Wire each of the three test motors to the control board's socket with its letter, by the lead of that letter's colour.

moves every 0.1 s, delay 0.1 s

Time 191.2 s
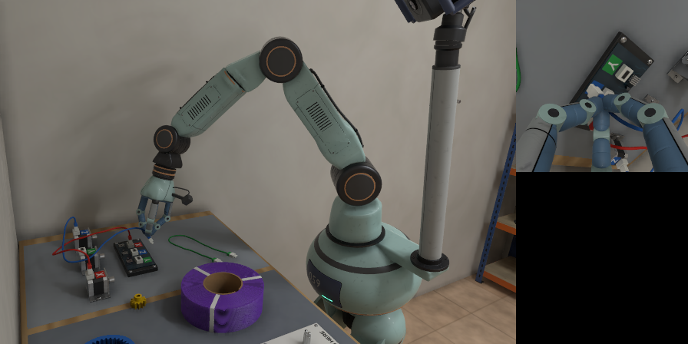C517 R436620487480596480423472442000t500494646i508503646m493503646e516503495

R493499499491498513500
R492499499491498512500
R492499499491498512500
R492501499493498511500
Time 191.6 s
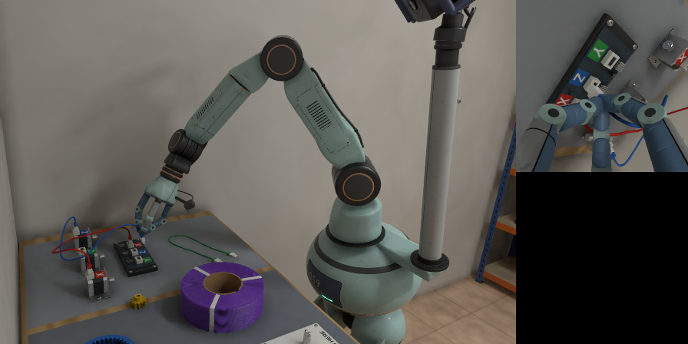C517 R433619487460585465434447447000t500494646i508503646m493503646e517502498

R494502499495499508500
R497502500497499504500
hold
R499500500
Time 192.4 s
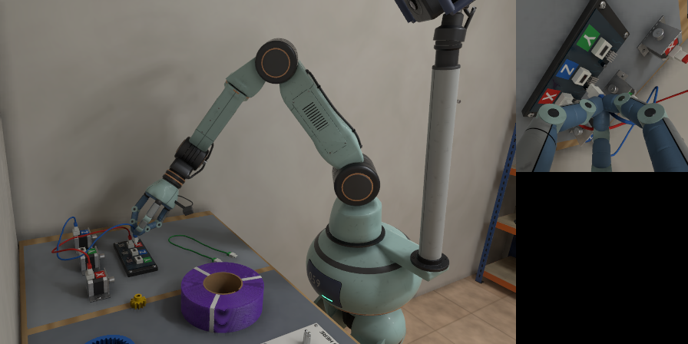C517 R430620487451576458442436450000t500494646i508503646m493503646e514504500

R501509499500511502500
R501508499500509502500
R501505499500506502500
R500502500
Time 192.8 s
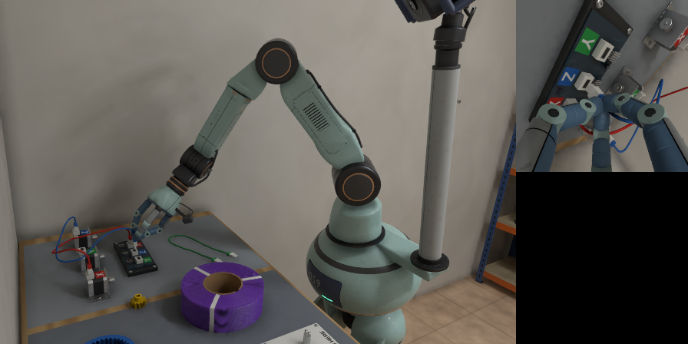C517 R430623486443575465437433459000t500494646i508503646m493503646e514504498

hold
hold
R499502500500500499500
R499504500501500499500
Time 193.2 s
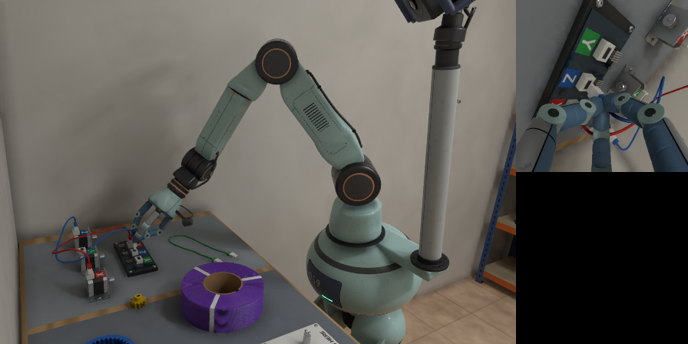C517 R430623486442574466437433461000t500494646i508503646m493503646e514504498

R499504500
R500504500
R500505500
R500506500
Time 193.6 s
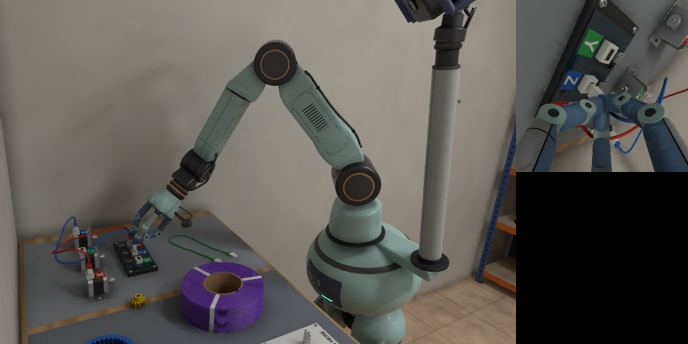C517 R429625486443575467437434460000t500494646i508504646m493503646e513505498

hold
hold
hold
hold
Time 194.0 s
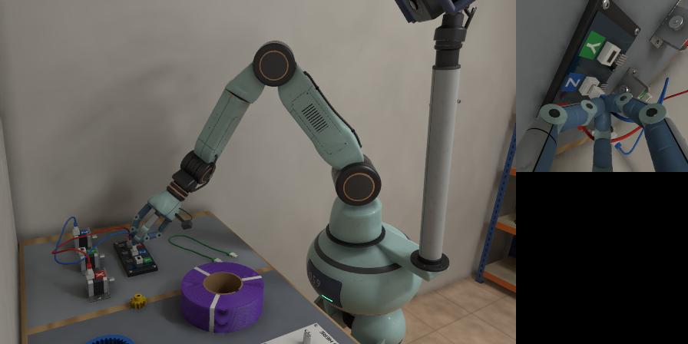C517 R429626486442575467437433460000t500496645i509505647m493505646e512506498

R501505501
R502508502
R502509502
R501510501
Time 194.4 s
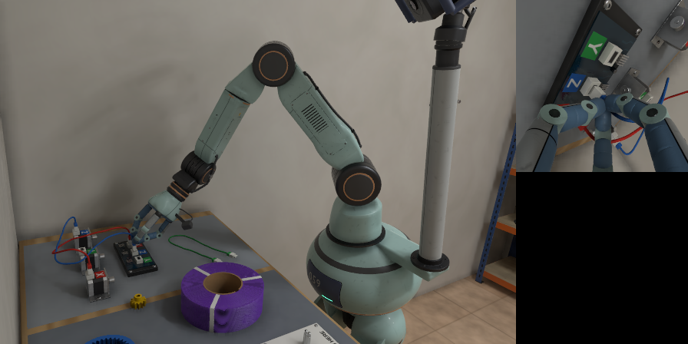C517 R430626486442574467437433460000t500496645i509506647m493506647e512506498

R501510501
R501511501
R500511500
hold
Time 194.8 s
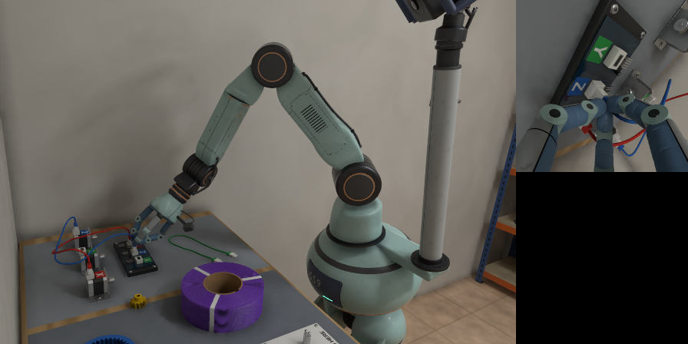C517 R430627487442574466438433461002t500496644i509509647m493508647e511507498

hold
R499507500
R499504500
R500501500
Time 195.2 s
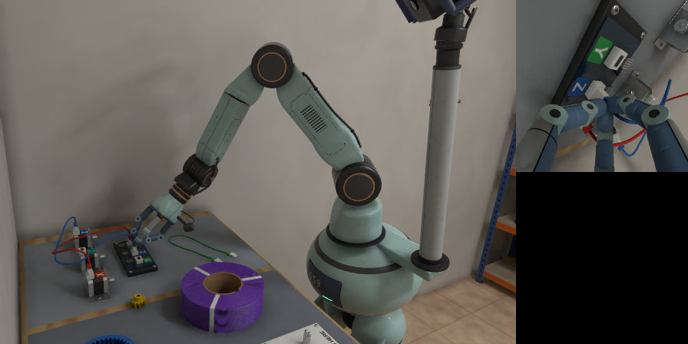C517 R430627487442574466438433461002t500497644i509509647m492509647e511507498

R500498500
hold
R500499501
hold
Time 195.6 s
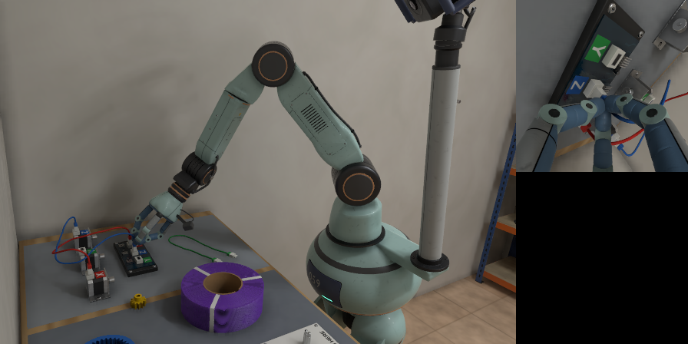C517 R430627487442575467437433460000t500495645i508506647m493506647e512506498

hold
R500500500
hold
Rm506495496
Rt500498500i496497497m503497497
R500501500t500491501i503501499m496501499
Rt500487501i508504500m491504500
Ri509505501m491505501
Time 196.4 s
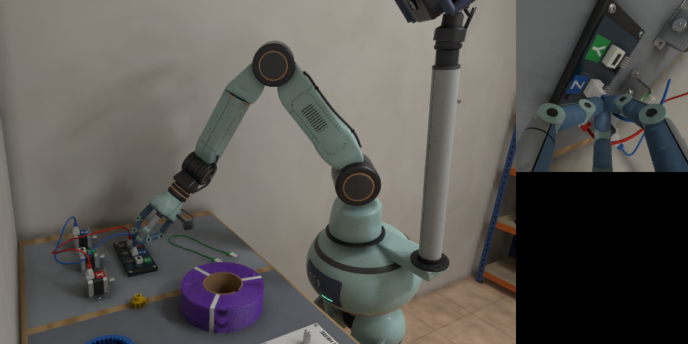C517 R430627487443575467437434460001t500493645i508505646m493505646e512506498

Rt500493501
hold
R502498501i501500500
R503496502
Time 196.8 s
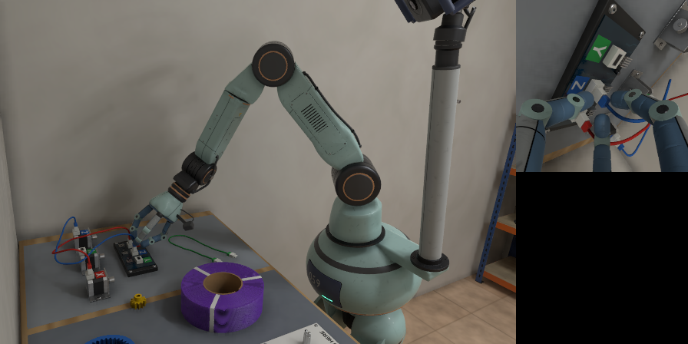C517 R430627487443575467437434460022t500481647i516510647m484509647e512506498

R506492504
R509487505
R512482507
R512478507
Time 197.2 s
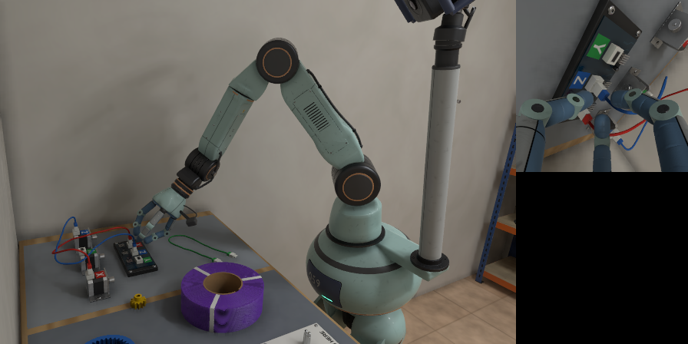C517 R433623488443575467437434460022t500481647i517510647m484510647e515503498

R511478506
R507480504
R504488503
hold
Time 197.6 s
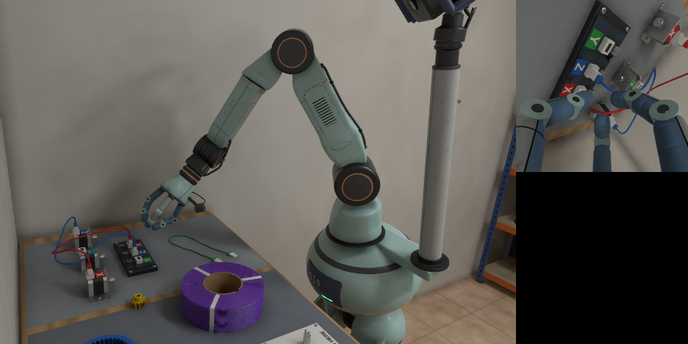C517 R437614491442575467437434460022t500481647i517510647m484510647e524497498

hold
hold
hold
R504497500500502497500
R509495500499504493500
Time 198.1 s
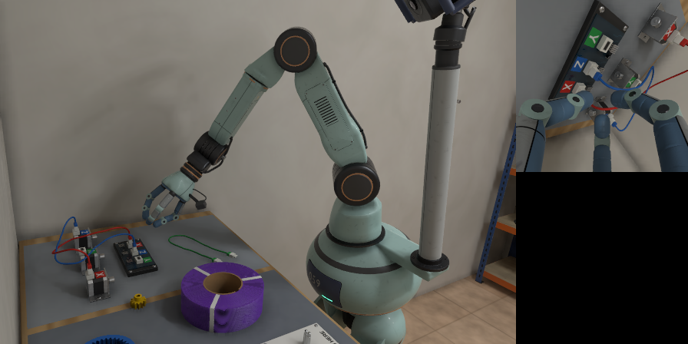C517 R438613491443575467437434460022t500481647i517510647m484510647e525497499

R513497500499506490500
R514500501500507488500
R513501502500507487500
R512502502500507487500
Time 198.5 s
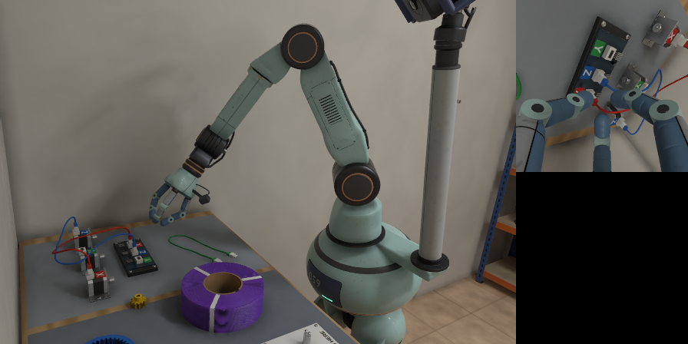C517 R443612491450582471425443466022t500481647i517510647m484510647e529494497

R511502502499508487500
R511503501499509486500
R511504501500509485500
R511504501500510483500
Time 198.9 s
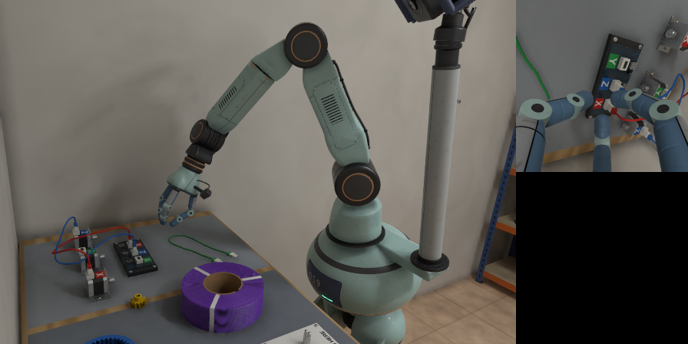C517 R448613492464590475412458477022t500481647i517510647m484510647e530494497

R513504502499511481500
R513505502499512479500
R514506502500514478500
R513506502500514478500
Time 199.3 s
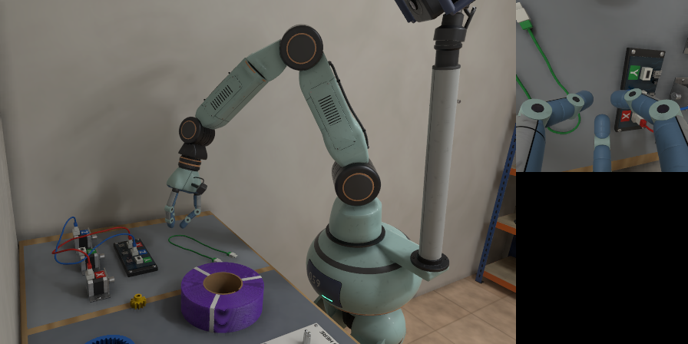C517 R453615493482596478403480489022t500481647i517510647m484510647e527496497

R514507502499514478500
R513507502499513478500
R513508502499513478500
R513509501499513478500
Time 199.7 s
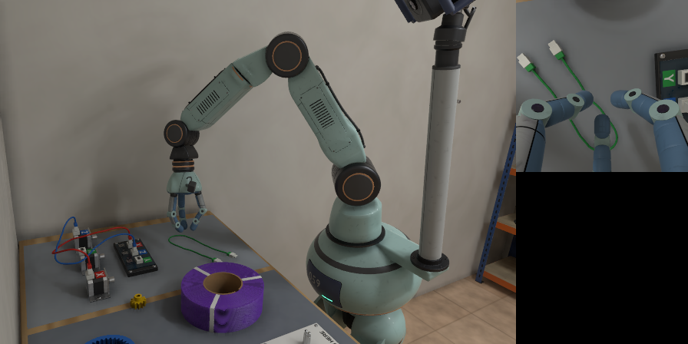C517 R461618494513597477402516512022t500481647i517510647m484510647e519501498

R513510501499513478500
R514511501499513478500
R515513500499513478500
R515515500499512480500
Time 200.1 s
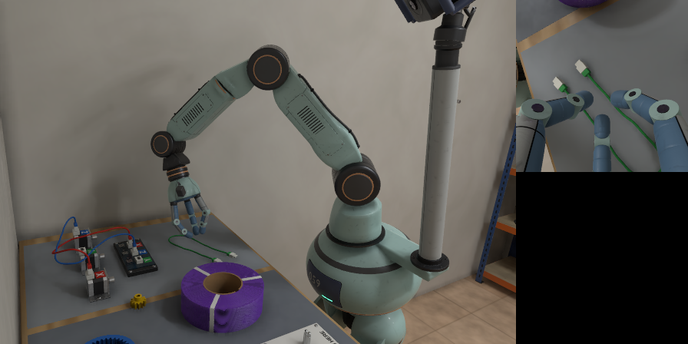C517 R467621494536589472414543528022t500481647i517510647m484510647e508510501

R513516499500510483500
R511514499500507487500
R506509499500504493500
hold
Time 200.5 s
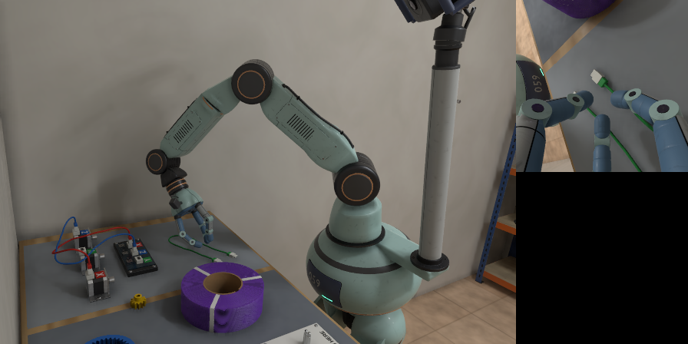C517 R473627494554576464435565540022t500481647i517510647m484510647e500519503

hold
hold
R505506494500501501500t500503499i496498498m504497498
R510512489t500511495i486492493m514492493
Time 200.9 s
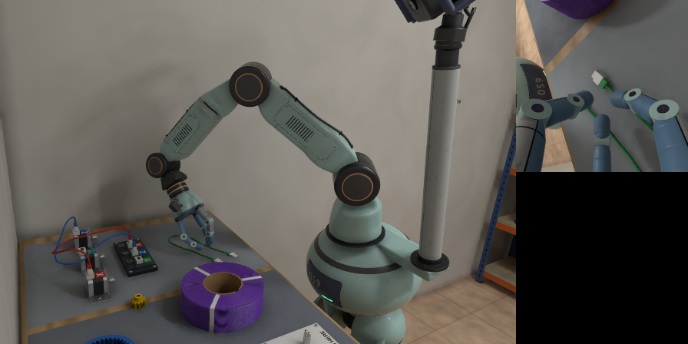C517 R474628493556574463439567542022t500481647i517510647m484510647e499520504

R510514490t500505498i494496497m506496497
R507514493500501501500t500511495i486492492m514492492
R505511496t500498501i501501501m499501501
R503507498t500506497i492496496m507496496
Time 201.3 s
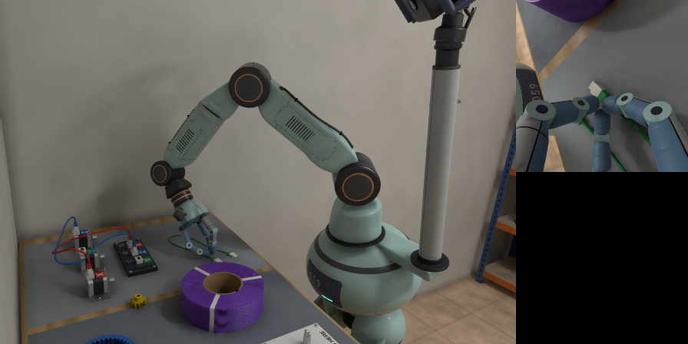C517 R478633490555575462439567542004t500488644i508504643m492504643e499520502

Rt500495502i504503503m496503503
Rt500502500i497499499m503499499
R500500500t500495503i507505504m493505504
Rt500496503
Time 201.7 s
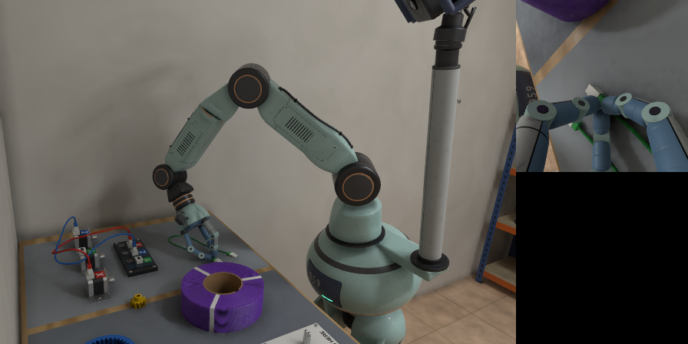C517 R479636489554575462438566543003t500488644i507504643m492504643e498520502

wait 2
R500501500
R500502500i502501502m498501502
Ri503502502m497502502
hold
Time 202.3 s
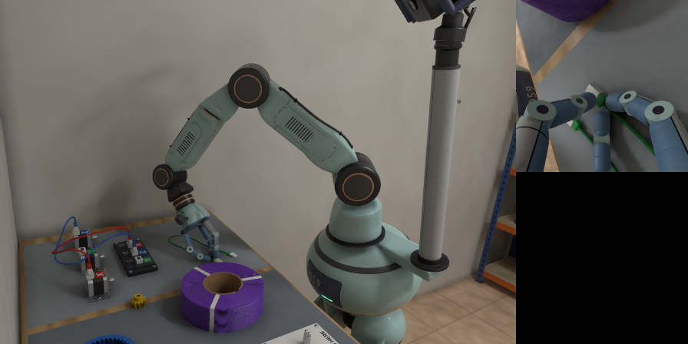C517 R479636489554575462438566543012t500484647i512506646m488506645e498520502

hold
R500503500t500506500i498499501m502500501
R500505500i497499501m503499501
R501506499
R501506499t500506500i496500501m504500501
Rt500504500i496501501m504501501
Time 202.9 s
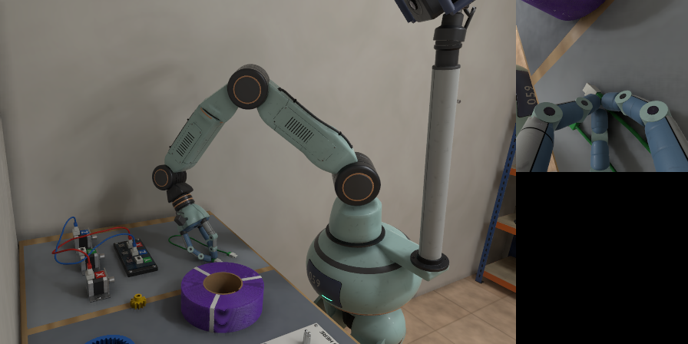C517 R478636489554575462438566543004t500490647i510502646m490502645e498521502

Rt500501499i496502501m504502501
Ri495501501m505501501
Ri494501500m506501500
Ri494501500m506501500
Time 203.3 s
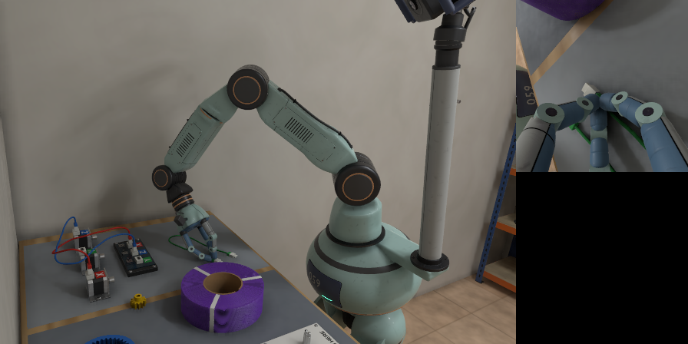C517 R478636489554575462438566543002t500489648i508501646m492500646e498521502

R503504498i493501500m507501500
R503500498t500508496i490499495m510499495
R502496498i490499495
R502493499t500508497i489498494m511498494
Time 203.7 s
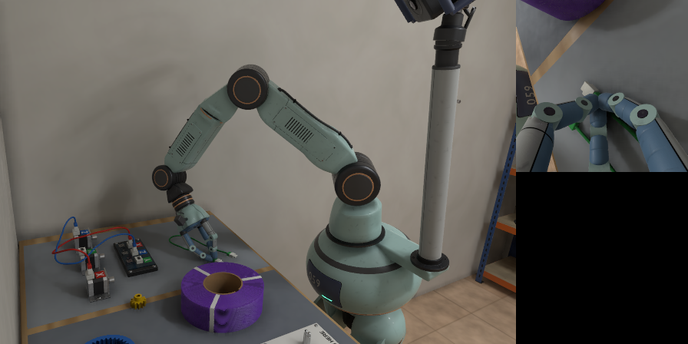C517 R478636489554575462438566543000t500490647i506499648m494499648e498521502

R500490500t500507497i488496493m512496493
R500488500t500508497i487495493m513495493
R500486500t500509496i486494492m514494492
R500484500t500510495i485493491m515493491
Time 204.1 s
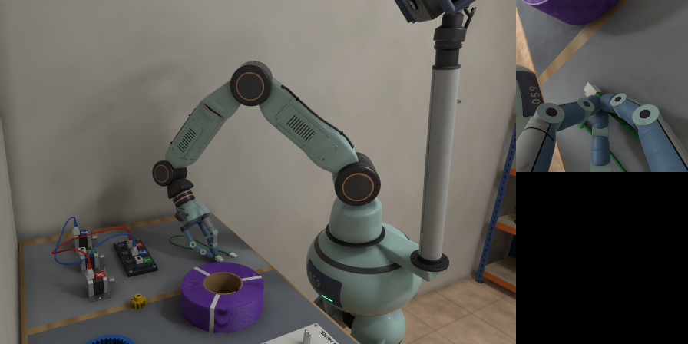C517 R479633489554575462438566543000t500492646i506501648m494501648e500518502

R500485500i484492490m517492490
R500491500t500511494i483492489m518492489
R500497500t500510494m517492489
Rt500506497i489495494m511495494
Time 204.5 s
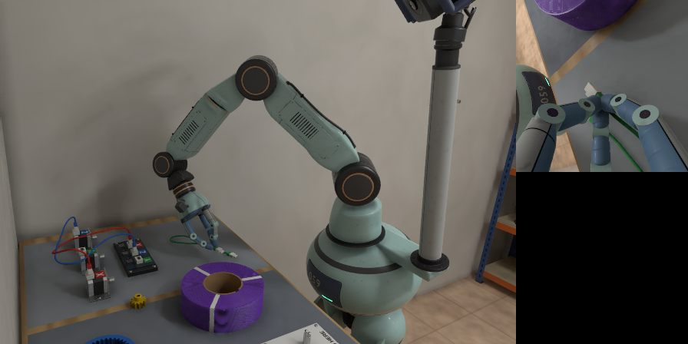C517 R479627489554575462438566543000t500492646i506502648m494502648e503515501

Rt500505497i490496494
Rm510495494
Rt500506497i488495493m512495493
R500499500499500501500t500507497i487494493m513494493
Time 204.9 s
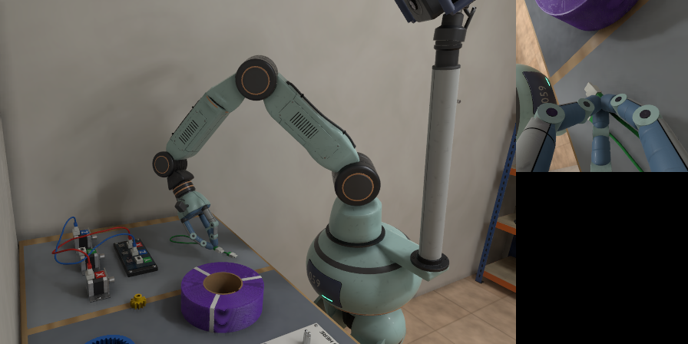C517 R479627489554575462438566543000t500492646i507502648m494502648e503515501

R499493500496500505500t500508496i486494492m514494492
R497486500493499509500t500509495i485493491m515493491
R494482499490498514500t500510495i484492490m516492490
R491482498487498518500t500511494i483492489m517492489
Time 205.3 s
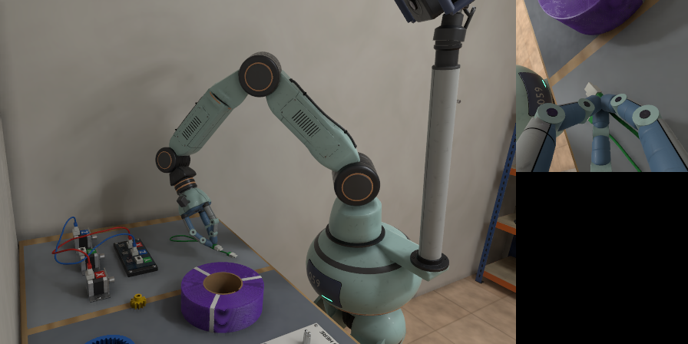C517 R478624489549576458434564539000t500492646i506502648m494502648e506512502

R489486497487497520500t500508496i486493491m514493491
R487488497488496522500t500505497i489496494m510495494
R486491497489496521500
R486493496490496522500m511495494
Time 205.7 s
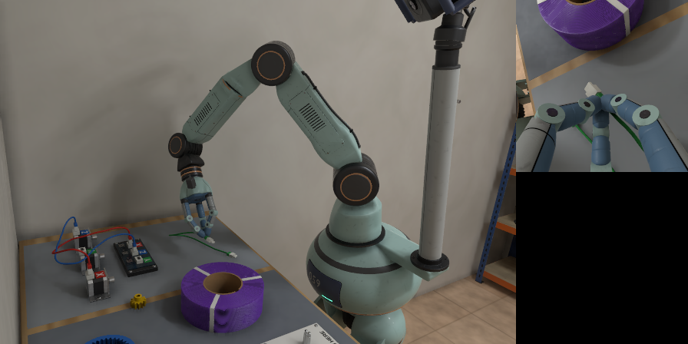C517 R473617487528579445415547525000t500492646i506502648m494502648e513505504

R485495496492495523500t500507497i488495493m512495493
R486495496494495523500t500508496i487494492m513494492
R486496496496494523500t500509496i486494491m514493491
R486497496497494523500t500509495i485493490m515493490
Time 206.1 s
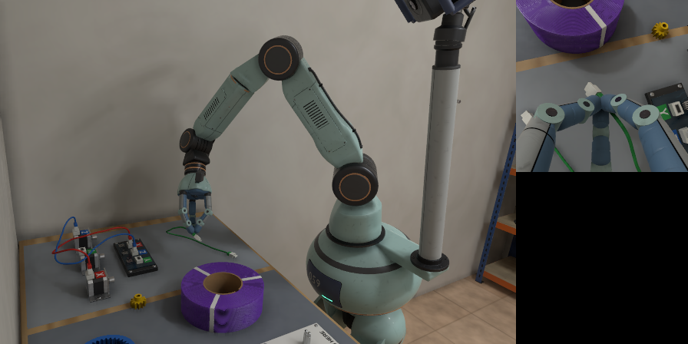C517 R466615485506577437403519514000t500492646i506502648m494502648e517502505

R485497495499494524500t500507497i488495493m512495493
R485496495500494524500t500505497i490496494m510496494
R486497495502493524500
R485497495504493523500
